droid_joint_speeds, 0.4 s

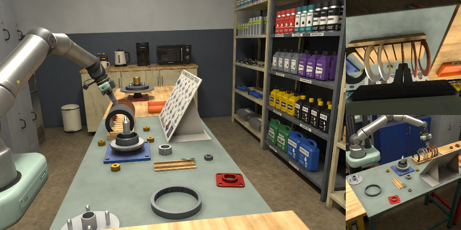R joints -74 52 -3 61 -25 60 84, 336 646 945, 42 3 -90, 0 100 4, 2. Torso joints 498. Base. Camera 474 -727 1247, 10 96 -26, 99 -11 -3

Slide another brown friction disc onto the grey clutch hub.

[0.01, -0.08, 0.02, -0.10, 0.03, 0.17, -0.08, 1.00, 0.000, 0.000, 0.000, 0.000]
